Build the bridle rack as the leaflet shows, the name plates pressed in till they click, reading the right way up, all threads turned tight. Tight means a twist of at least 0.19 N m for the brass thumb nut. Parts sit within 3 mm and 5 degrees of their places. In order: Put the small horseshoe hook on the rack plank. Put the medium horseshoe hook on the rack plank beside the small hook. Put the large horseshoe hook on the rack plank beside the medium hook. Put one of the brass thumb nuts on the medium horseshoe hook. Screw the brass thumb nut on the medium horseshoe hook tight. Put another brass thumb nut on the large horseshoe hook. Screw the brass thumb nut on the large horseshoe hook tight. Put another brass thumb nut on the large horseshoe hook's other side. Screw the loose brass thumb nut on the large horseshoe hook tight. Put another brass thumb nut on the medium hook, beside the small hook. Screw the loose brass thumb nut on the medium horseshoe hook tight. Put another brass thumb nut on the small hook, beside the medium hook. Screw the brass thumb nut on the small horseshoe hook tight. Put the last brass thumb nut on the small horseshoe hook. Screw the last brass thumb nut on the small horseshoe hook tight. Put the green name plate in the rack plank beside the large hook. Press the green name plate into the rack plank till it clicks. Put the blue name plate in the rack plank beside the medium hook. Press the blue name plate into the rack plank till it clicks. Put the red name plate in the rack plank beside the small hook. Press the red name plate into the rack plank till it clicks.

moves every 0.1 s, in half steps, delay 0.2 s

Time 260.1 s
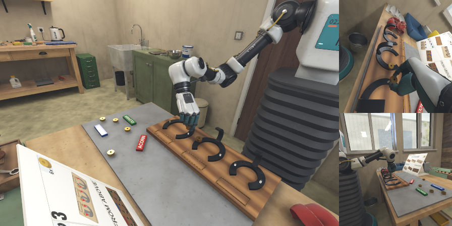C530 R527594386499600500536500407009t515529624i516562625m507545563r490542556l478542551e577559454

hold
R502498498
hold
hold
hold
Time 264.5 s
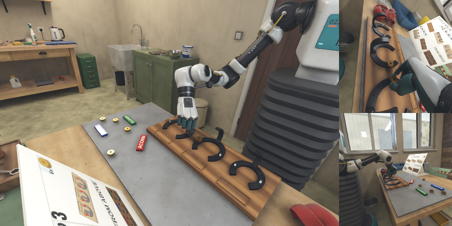C530 R527598386500600500511500401009t515529625i516562626m507545570r490541561l478541556e582562458

Rt496497499i504502499
Rt490501499i510499499
Rt485505500i514496500
Rt486507500i512494500
Rt494508500i505493500
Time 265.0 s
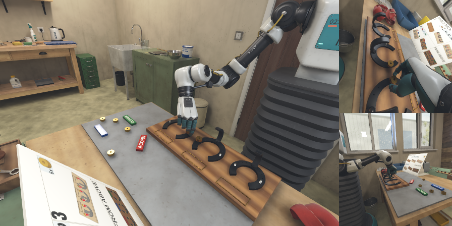C530 R527598386500600500511500401015t513525624i520566625m507545570r490541561l478541556e582562458

Rt502509499i498491498
Rt508511499i494489498
Rt510507500i495492498
hold
Rt509506499i495493497
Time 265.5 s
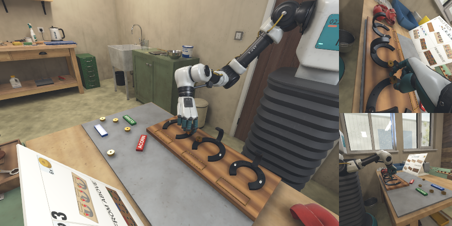C530 R527598386500600500511500401002t502534624i529557625m507545570r490541561l478541556e582562458

Rt510506498i495494497
Rt511506498i494494497
Rt511507498i493493497
Rt511508498i493492497
Rt511509497i494491497
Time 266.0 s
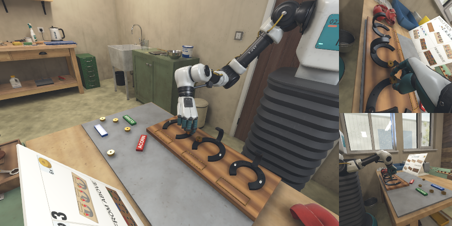C530 R527598386500600500511500401005t506532624i525560626m507545570r490541561l478541556e582562458

Rt510510497
Rt506501499i498500499
Rt503498500i499502500
Rt501496500i499504500
Rt498497500i501503500
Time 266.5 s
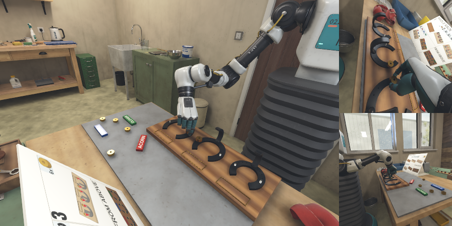C530 R527598386500600500511500401010t516528624i516563626m507545570r490541561l478541556e582562458

Rt492499500i507501500
R504498498t486503500i513497500
Rt485507500i514493500
Rt491508499i509492499
Rt500509499i501491498
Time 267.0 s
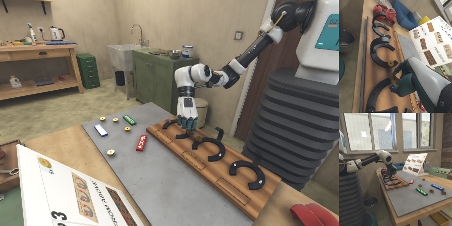C530 R527598386500600500511500401015t509526625i522566626m507545570r490541561l478541556e582562458

Rt506510499i495490498
Rt509510499i494490498
Rt509507499i495493498
Rt509506499i495494497
Rt510506499i495494497
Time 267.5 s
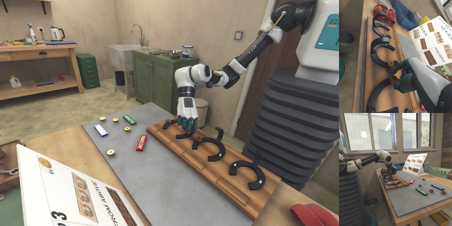C530 R527599386500600500511500401002t502534624i529556625m507545570r490541561l478541556e583562458

Rt511506499i494494497
Rt512507498i494494497
Rt512508498i493493497
Rt512509497i494492497
hold
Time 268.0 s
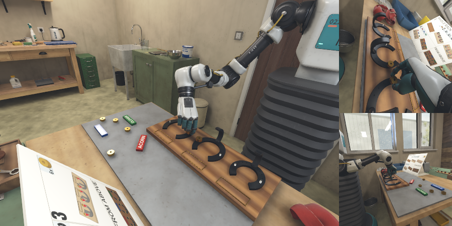C530 R527599386500600500511500401007t506531624i523560626m507545570r490541561l478541556e583562458

Rt508511497i498490497
Rt504500500i498501500
Rt503497500i499504500
Rt501496500i500504500
Rt495498499i505502499
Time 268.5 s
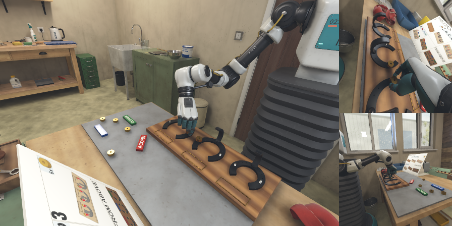C530 R527599385500600500511500401011t516528625i515563626m507545570r490541561l478541556e583562458

Rt488501500i511499500
Rt484506500i514495500
Rt488508500i511493500
Rt496509499i504492499
Rt504510499i497490498
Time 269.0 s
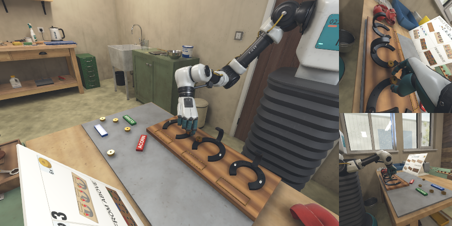C530 R527599386500600500511500401013t506527625i526565626m507545570r490541561l478541556e583562458

Rt508510499i494489498
Rt509507500i495493498
Ri495494498
Rt510507499i495494497
Rt511507498i495494497
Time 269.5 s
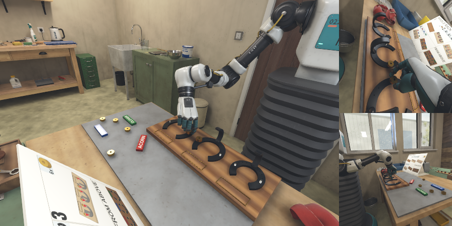C530 R527599386500600500511500401002t502534624i528556626m507545570r490541561l478541556e583562458

Rt511507498i494494497
Rt512507498i494493497
Rt512508497i494492497
Rt512510497i495491497
hold
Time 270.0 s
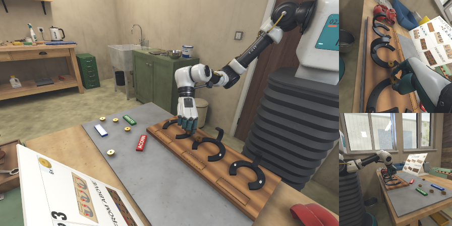C530 R527599386500600500511500401007t507530625i522561626m507545570r490541561l478541556e583562458

Rt505501500i497501500
Rt503498499i498503499
Rt502496499i499504499
Rt497497499i502503499
Rt490500500i508500500
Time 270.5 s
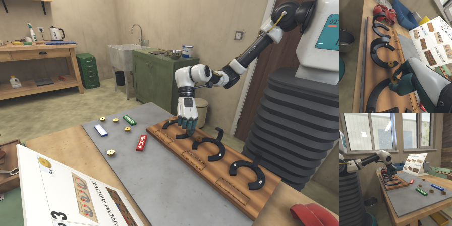C530 R527599385500600500511500401011t516528625i516564626m507545570r490541561l478541556e583562458

Rt485504500i513496500
Rt486507500i514493500
Rt493508500i508492500
Rt501509500i500491499
Rt507511499i494490498
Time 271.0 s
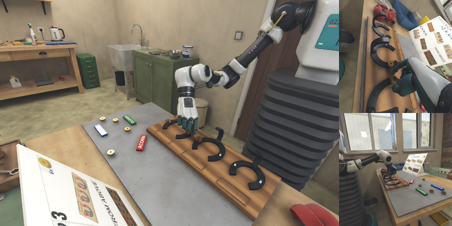C530 R527599386500600500511500401010t503528624i528563625m507545570r490541561l478541556e583562458

Rt508510499i493490497
Rt509507499i495494498
Rt509506499
Rt510506499i495494498
Rt511507498i494494497
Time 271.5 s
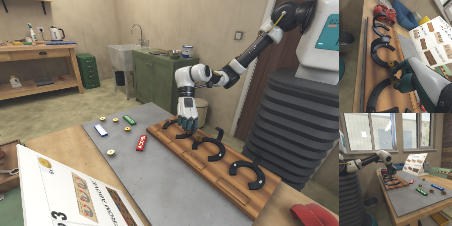C530 R527599386500600500511500401002t502534624i528557625m507545570r490541561l478541556e583562458

Rt511508498i493494497
Rt512509497i494493496
Rt510510497i494492497
Rt508511497
Rt506511497
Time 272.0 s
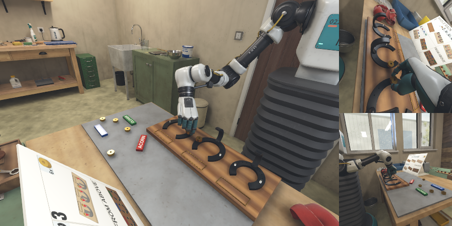C530 R527599386500600500511500401009t511529625i521561626m507545570r490541561l478541556e583562458

Rt501499500i499502500
Rt500496500i499504500
Rt498496500i501504500
Rt492498500i506502500
Rt487502500i512498500
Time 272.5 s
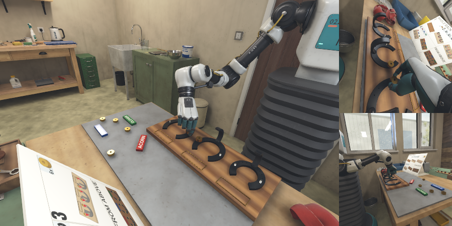C530 R527599386500600500511500401011t518528625i515564626m507545570r490541561l478541556e583562458

Rt485506500i514494500
Rt490508499i510492499
Rt497509499i502492499
Rt505510499i496490498
Rt508511499i493490498
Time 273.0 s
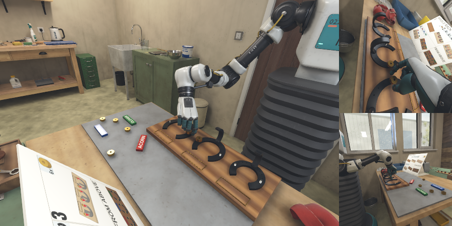C530 R527599386500600500511500401008t502530625i530561626m507545570r490541561l478541556e583562458

Rt509507499i495493498
R502498498t509507499
Rt510507499i496494498
Rt511507498i495495497
Rt511508498i493495497
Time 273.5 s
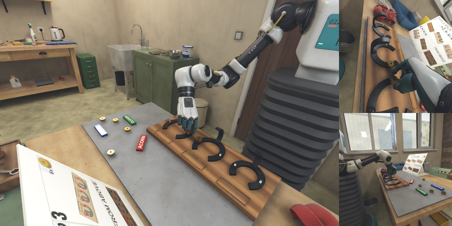C530 R527599386500600500511500401003t503532624i527556626m507545570r490541561l478541556e583562458

Rt511508498i493494497
Rt510509497i494492497
Rt509511497i496491497
Rt508511497
Rt504500500i498501500
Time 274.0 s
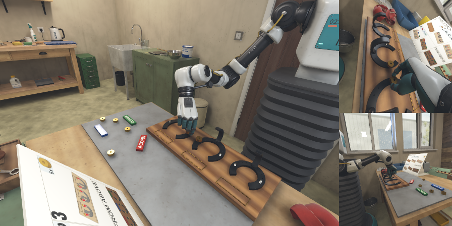C530 R527599385500600500511500401009t512529625i519561626m507545570r490541561l478541556e583562458

Rt502497499i499504500
Rt501496500i499505500
Rt496498500i504503500
Rt489501500i510500500
Rt485505500i514495500
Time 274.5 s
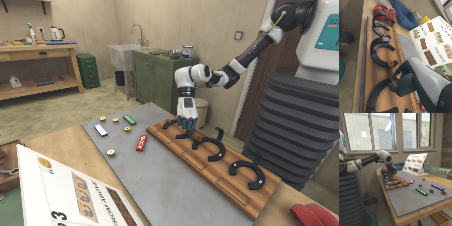C530 R527599386500600500511500401014t517526624i515565626m507545570r490541561l478541556e583562458

Rt486507500i512493500
Rt494508499i505492499
Rt503510499i498491498
Rt508511498i494490497
Rt510507500
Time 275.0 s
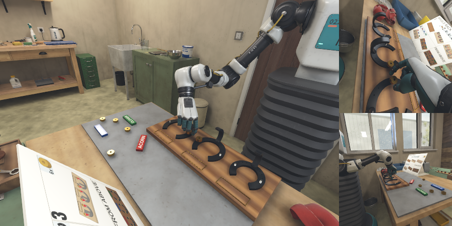C530 R527599386500600500511500401008t501530625i530561626m507545570r490541561l478541556e583562458

Ri496494498
Rt509506499i495494498
Rt510506499i495494498
Rt511506498i494494497
Rt512507498i494494497
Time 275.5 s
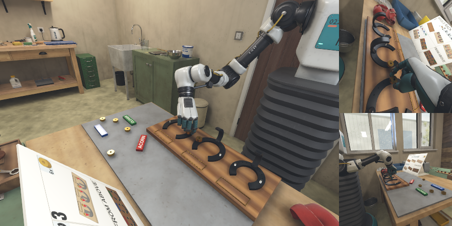C530 R527599386500600500511500401002t503534625i527557625m507545570r490541561l478541556e583562458

Rt512508497i494493497
Rt511509497i495492497
Rt510511497
Rt505501500i497500500
Rt503498500i498503500
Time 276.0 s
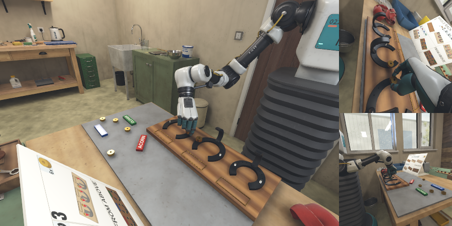C530 R527599385500600500511500401009t512529624i518562626m507545570r490541561l478541556e583562458

Rt502496500i498504500
Rt499497499i501503499
Rt492499500i507501500
Rt486504500i513497500
Rt485507500i514494500
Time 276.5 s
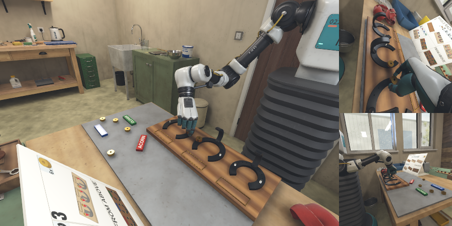C530 R527599386500600500511500401015t517525624i515566625m507545570r490541561l478541556e583562458

Rt491508500i509493500
Rt500509499i501492499
Rt506510499i495490498
Rt509510498i494489497
Rt509506499i495493498
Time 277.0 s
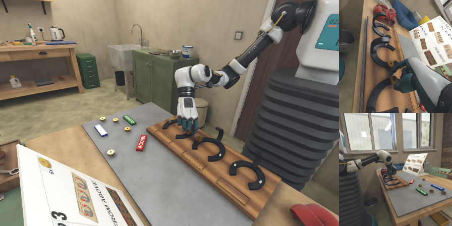C530 R527599386500600500511500401004t501533624i531559625m507545570r490541561l478541556e583562458

Rt509506499
Rt510506499i495494497
Rt510506499i494494497
Rt512507498i494494497
Rt512508498i494493497
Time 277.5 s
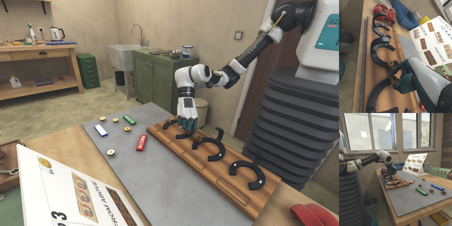C530 R527599385500600500511500401003t504533624i527557626m507545570r490541561l478541556e583562458

Rt511509497i494492497
Rt510510497i495491497
Rt509511497
Rt504500500i498501500
Rt503497500i499504500
